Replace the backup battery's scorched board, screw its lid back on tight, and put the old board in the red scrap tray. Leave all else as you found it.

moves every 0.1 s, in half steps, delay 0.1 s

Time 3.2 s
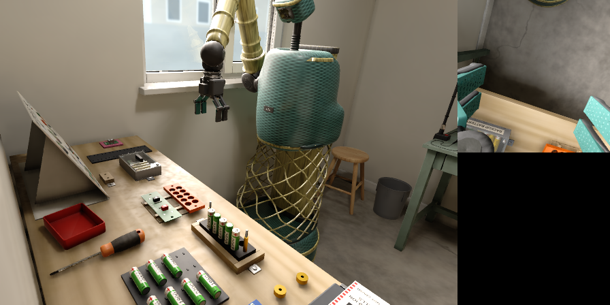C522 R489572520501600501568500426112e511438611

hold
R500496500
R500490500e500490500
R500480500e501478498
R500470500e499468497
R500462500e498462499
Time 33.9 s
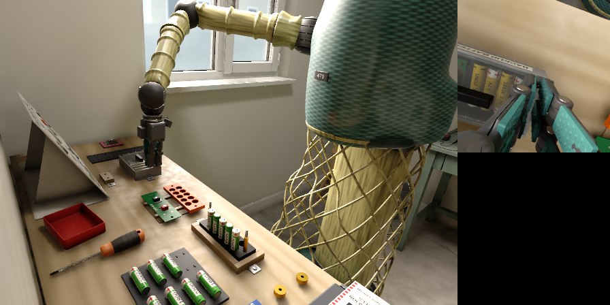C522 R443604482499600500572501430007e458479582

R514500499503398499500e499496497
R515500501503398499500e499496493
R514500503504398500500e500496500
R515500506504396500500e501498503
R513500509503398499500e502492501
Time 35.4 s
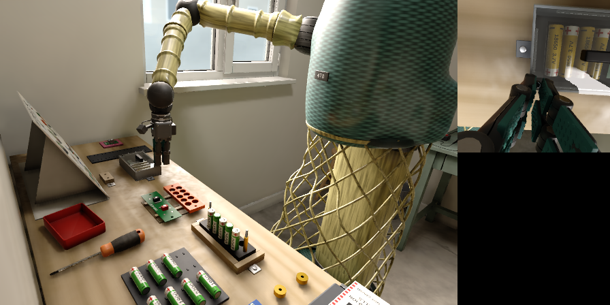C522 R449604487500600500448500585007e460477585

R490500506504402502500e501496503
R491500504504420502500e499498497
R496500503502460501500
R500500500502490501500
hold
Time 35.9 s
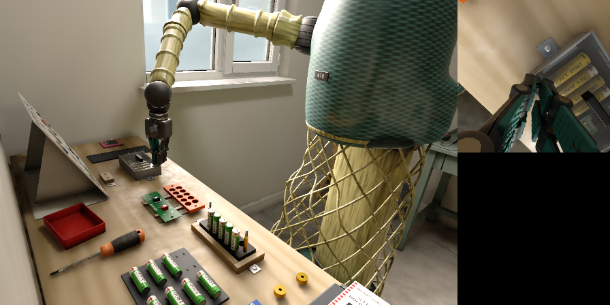C522 R447604489500600500404500528007e460476586

hold
R506500497500542500510
R510500494498584499500e499502497
R511500492497596501500e499506497
R509500491499598502500e498508499
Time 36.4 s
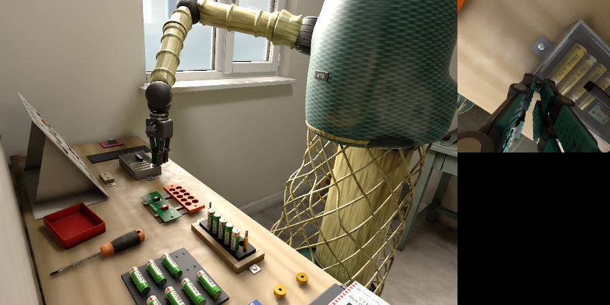C522 R448604488500600500417500556018e460475585

R506496489500598500500e498504492
R504498488498598499500e498502492
R502498488498598499500e498502492
R501500489497598501500e498504492
R499500488499598502500e497506489
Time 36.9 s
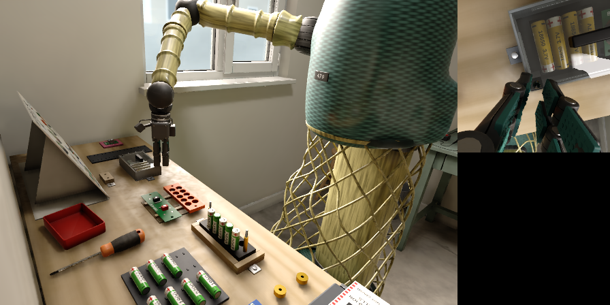C522 R449604485500600500496500600017e459476583

R497498489498598499500e498506492
R494498490498600499500e498504492
R491500491497602501500e498506492
R490500493497602501500e498506495
R489500494498602499500e498504495
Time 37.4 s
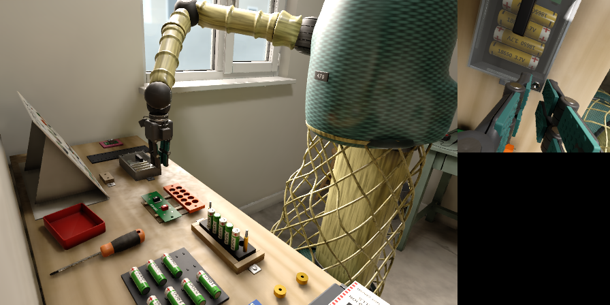C522 R448604483500600500579500561017e458478581

R490500497500602500500e498504495
R489500499500602500500e499506502
R488500501497602501500e500504500
R489498503497602501500e502498505
R490498506498602499500e502500505
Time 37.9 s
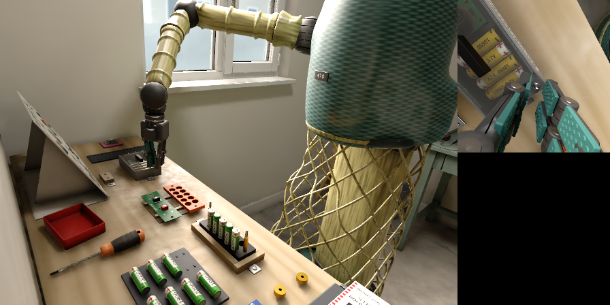C522 R445604482500600500595500469017e458479581

R492498507498602499500e502504510
R493500510499602502500e502504513
R496500512499602502500e502500508
R499500511498602499500e503500511
R501498512498602499500e503500511
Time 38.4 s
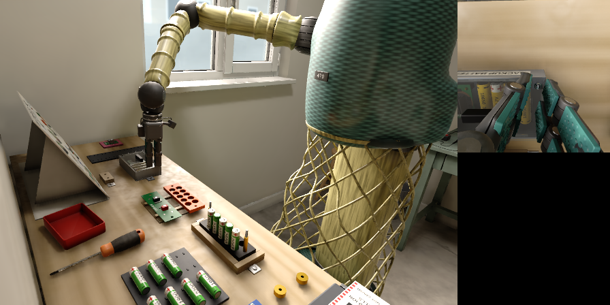C522 R442604485499600501527501404017e459479583

R502500513498600499500e503500511
R506500510499598502500e503500511
R507500508499598502500e502504508
R507500508498598499500e502502508
R510500507498598499500e502502508
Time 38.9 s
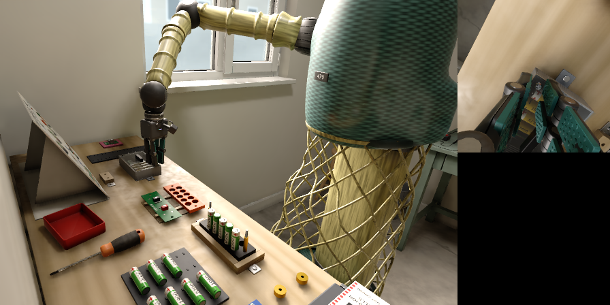C522 R443604488499600501437500422017e460479586

R511500506498598499500e502502508
R510500503500578500500e502506510
R506500501500540500500e500504500
R503500499
hold
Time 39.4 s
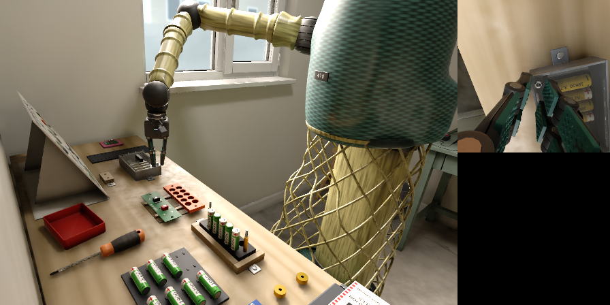C522 R445604489500600501401500485017e460480588

hold
R495500497500458500482e499500497
R491500495502416501500
R489498494502402501500e498498492
R493498492502402501500e498502492
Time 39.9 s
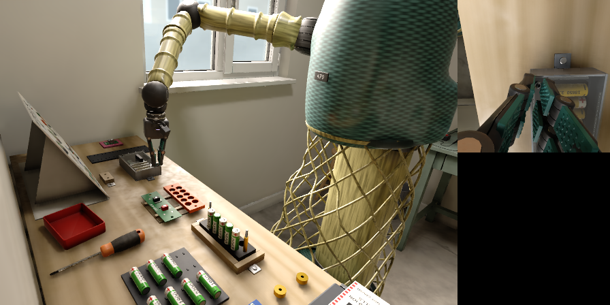C522 R444604489500600500410500456008e460479587

R496498491502402501500e498500492
R498498490501402498500e497500489
R499498488501402498500e497500489
R502498488502400501500e497502489
R506498489502398501500e498500492
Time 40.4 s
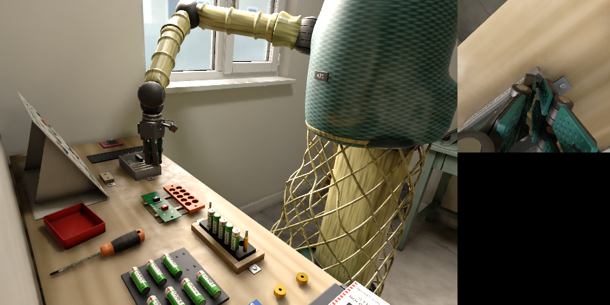C522 R442604486500600500483500401007e459479585

R507498490503398499500e498498492
R509498491503398499500e498496487
R511498492503398499500e498496487
R512498495503398499500e498498490
R514498496503398499500e499498497
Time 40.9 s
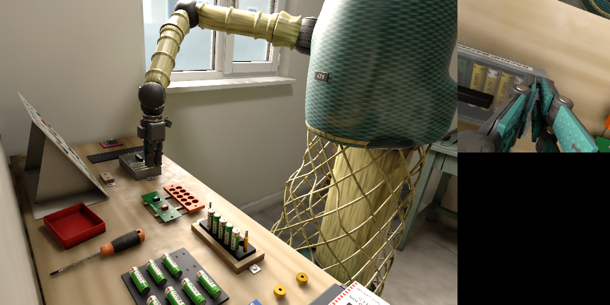C522 R443604482499600500572501430007e458479582

R514498499503398499500e500498500
R515498501503398499500e500496500
R513498505504398500500e500494496
R514498508504398500500e501492498
R513498509504398500500e502496505
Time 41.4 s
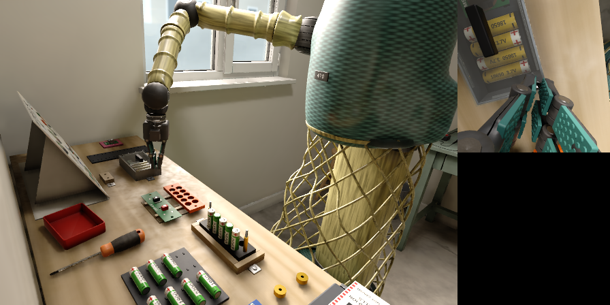C522 R446604481499600499598501521007e458478581

R510498510504398500500e502496505
R509498514504398500500e502494501
R506498514504400500500e502496508
R504498514504402500500e502494508
R501498514502402501500e503492504
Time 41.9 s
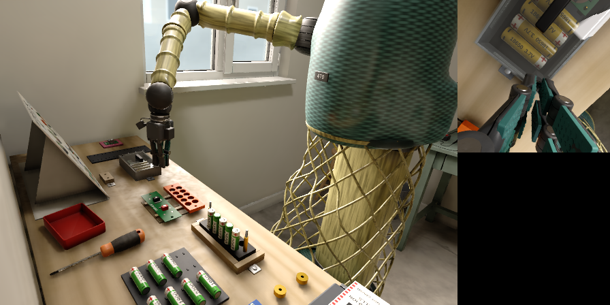C522 R449604484500600500538500593007e459478583

R499498515502402501500e503490506
R497498514504402502500e503494511
R493498512504402502500e502496508
R493498510504402502500e502496505
R491498509502404501500e502494501
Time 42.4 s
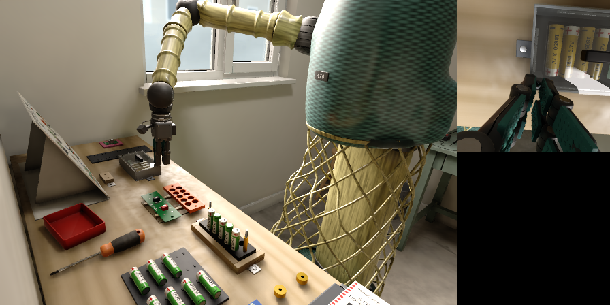C522 R449604487500600500447500585007e460476585

R490498506502404501500e502494501
R491498504502420501500e501494498
R495498502502460501500e500498500
R500498500502490501500
hold
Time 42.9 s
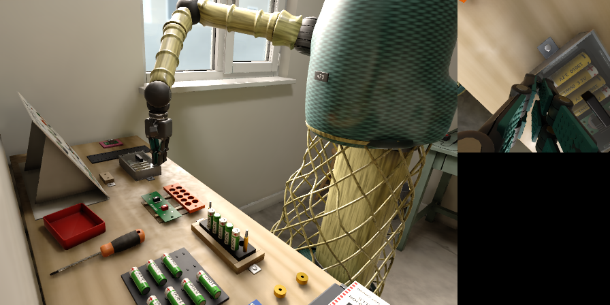C522 R447604489500600500404500528007e460476586

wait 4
R503496499
hold
hold
R506496497499542502510
R510496494499582502500e499500497
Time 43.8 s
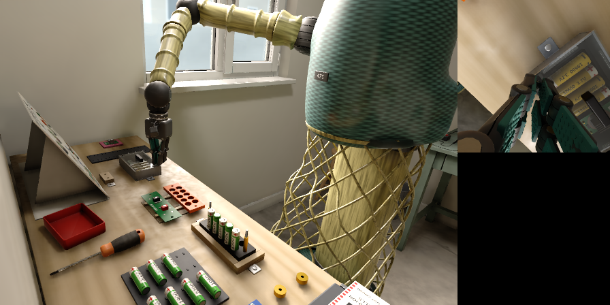C522 R447604489500600500405500532007e460475585

R511496492498596499500e499504497
R509500491498598499500e498508499
R506500489498598499500e498504492
R506500489497598501500e498502495
R504498488499598502500e498504492
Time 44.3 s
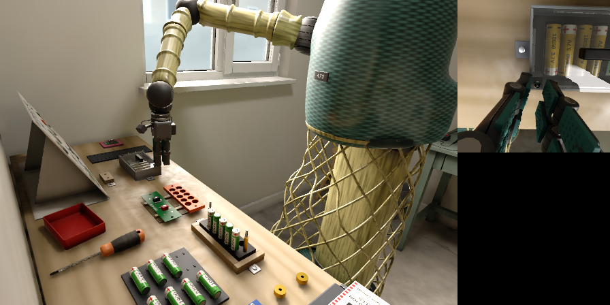C522 R449604486500600500468500595017e459476584

R501498489500598500500e497504489
R498500487498598499500e497504489
R495500488497598501500e498504492
R494498490497600501500e498504492
R494498490498602499500e498506492
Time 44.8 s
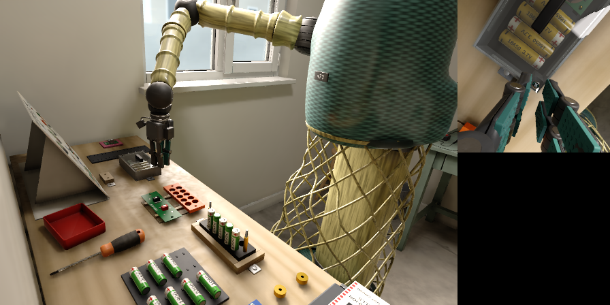C522 R449603483499600500558500582017e459477582

R491500491498602499500e498506492
R489500494500602500500e498508499
R489500499500602500500e499506502
R488500501497602501500e500502500
R488498501497602501500e501500503
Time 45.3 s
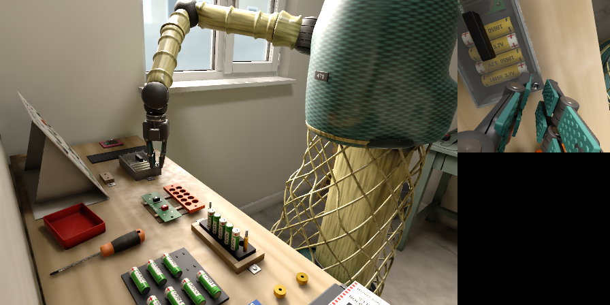C522 R446604482500600501600500498017e458478581

R489498503497602501500e501500503
R490500506500602500500e501504507
R492498507498602499500e502500505
R494500508497602501500e502500508
R496498512499602502500e502502508
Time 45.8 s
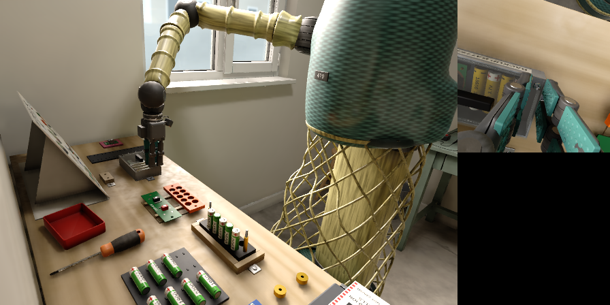C522 R443603483500600500554500416017e458478582

R498500512500602500500e503502515
R501500512498602499500e503500511
R503500511498600499500e503500511
R504500509497598501500e503502511
R506500510499598502500e502502508
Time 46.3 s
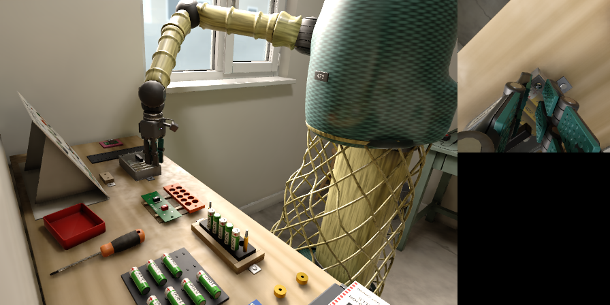C522 R443603487500600500461500408017e459479585

R509500509500598500500e502502508
R510500507498598499500e502502508
R512500504497598501500e502502508
R510500503497578501500e502502505
R506500501500540500500e500502500
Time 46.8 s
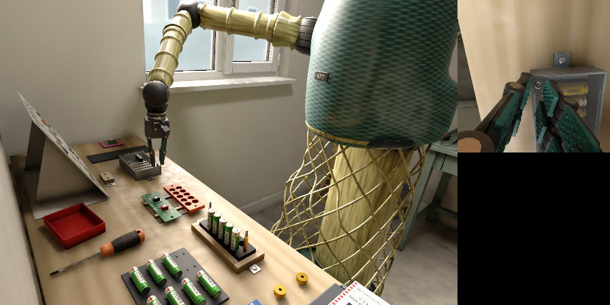C522 R445604489499600500403499475017e460479588

hold
hold
hold
R496500498500458500482
R491500495500416500500e499500497
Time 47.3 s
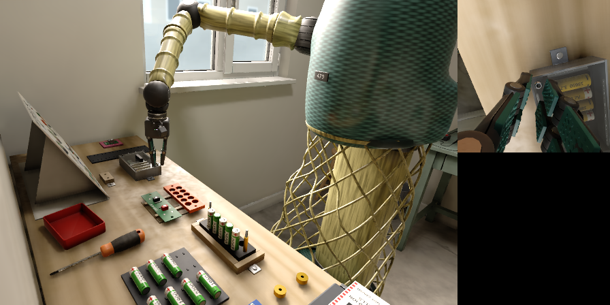C522 R445604489500600501402500481017e460479588

R489498494503404499500e498502492
R495500493503402499500e497500489
R496500491502400501500e497500489
R498500490502400501500e498500492
R501500489503402499500e497500489
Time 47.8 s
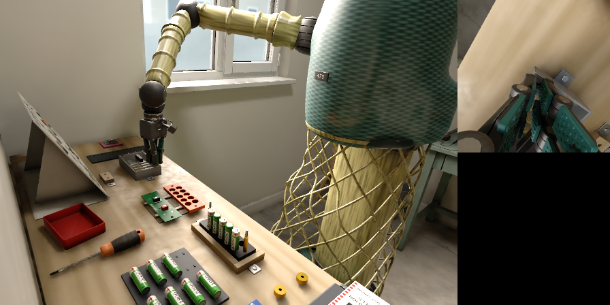C522 R442604487499600500456500410007e459479586

R504500488503400499500e497500489
R506500489503398499500e497498489
R508500489503398499500e498498492
R510500490503396499500e498500492
R512500490503396499500e498498495
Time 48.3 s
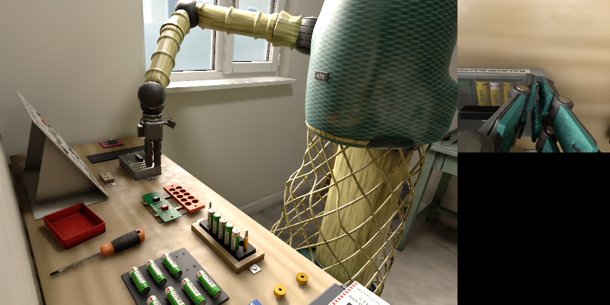C522 R442604483499600500548501412007e459479583

R513500493503398499500e498498495
R514500496503398499500e498498490
R514500499503398499500e499494493
R515500501503398499500e500498500
R516500504503396499500e500500500
